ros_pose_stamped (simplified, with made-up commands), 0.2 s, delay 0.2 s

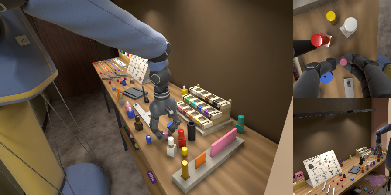R 729 -366 854, 0 -1 -100, -99 -12 0, 8, tips 0 -16 175, 15 15 177, -15 15 177. Base. Camera 639 -932 1323, 5 89 -45, 98 -12 -13
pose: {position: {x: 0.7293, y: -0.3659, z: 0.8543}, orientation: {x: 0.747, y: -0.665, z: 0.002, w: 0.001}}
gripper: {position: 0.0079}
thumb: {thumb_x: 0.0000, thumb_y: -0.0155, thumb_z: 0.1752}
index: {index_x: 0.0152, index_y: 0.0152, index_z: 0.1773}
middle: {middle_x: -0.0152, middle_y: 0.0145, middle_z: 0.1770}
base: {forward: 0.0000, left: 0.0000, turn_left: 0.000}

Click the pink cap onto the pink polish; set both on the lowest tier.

pose: {position: {x: 0.7296, y: -0.3662, z: 0.8629}, orientation: {x: 0.747, y: -0.665, z: 0.002, w: 0.001}}
gripper: {position: 0.0000}
thumb: {thumb_x: 0.0000, thumb_y: 0.0076, thumb_z: 0.1640}
index: {index_x: 0.0152, index_y: -0.0038, index_z: 0.1690}
middle: {middle_x: -0.0152, middle_y: -0.0043, middle_z: 0.1691}
